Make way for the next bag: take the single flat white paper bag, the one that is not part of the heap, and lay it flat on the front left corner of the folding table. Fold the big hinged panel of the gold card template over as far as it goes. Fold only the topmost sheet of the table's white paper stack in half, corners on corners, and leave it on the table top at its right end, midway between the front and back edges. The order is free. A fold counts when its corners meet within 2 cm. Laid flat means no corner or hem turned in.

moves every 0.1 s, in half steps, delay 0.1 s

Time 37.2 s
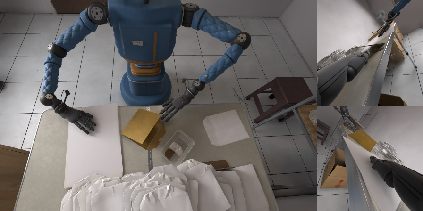C563 R409719327532592479577461449029t558603574i533642598m506654601r478644597e367674421 L537711348474593476570536562028t557397574i533357597m506348602r478356597e616634413

R485502511501526502500i500501498m500499500 L562450549494496508500
R485502511501528502500i500501498m500499500 L565446553492494509500i500499500
R487502511501528502500i500500498e479476521 L566446555492496509500
R490502507501524502500i500502497 L554450546492496507500
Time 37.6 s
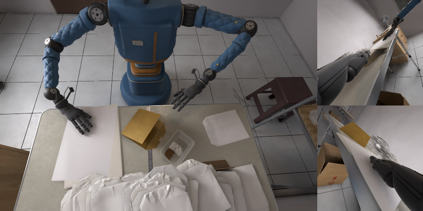C563 R406719329527592473565461435029t558603574i533643597m506653601r478644597e362671428 L551700359469590470565543562029t557397574i533357596m506347601r478356597e628632433

R494502506501516502500i500502496 L535464531496496506500i500500499
R497502505503510501500i500502495 L521476519499498504500i500499498
R497500503503508501500i500502495 L517478513499500503500
R497500503501508502500i500501497m500499502 L516476516497500503500i500499498
